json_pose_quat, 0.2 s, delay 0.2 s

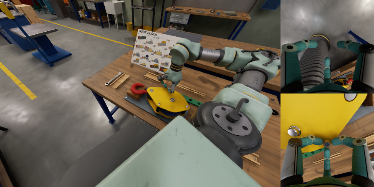R 295 -429 932, 0 0 -100, 76 -65 0, 26, tips 0 -21 133, 18 10 132, -18 10 132. L 415 409 1055, 0 0 -100, 100 9 0, 57, tips 0 36 138, 32 -18 138, -32 -18 138. Base. Head -37 50. Camera 85 -47 1359, 51 -39 -77, -60 -80 0
{"right": {"position": [0.295, -0.429, 0.932], "rotation": [0.000, -0.908, -0.420, 0.001], "gripper": 0.026, "thumb": [0.000, -0.021, 0.133], "index": [0.018, 0.010, 0.132], "middle": [-0.018, 0.010, 0.132]}, "left": {"position": [0.415, 0.409, 1.055], "rotation": [0.001, 0.673, 0.739, -0.002], "gripper": 0.057, "thumb": [0.000, 0.036, 0.138], "index": [0.032, -0.018, 0.138], "middle": [-0.032, -0.018, 0.138]}, "base": [0.000, 0.000, 0.000], "head": [-0.646, 0.871]}

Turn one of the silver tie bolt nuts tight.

{"right": {"position": [0.295, -0.427, 0.932], "rotation": [0.001, -0.960, -0.279, 0.001], "gripper": 0.015, "thumb": [0.000, -0.014, 0.133], "index": [0.013, 0.008, 0.132], "middle": [-0.013, 0.007, 0.132]}, "head": [-0.645, 0.871]}
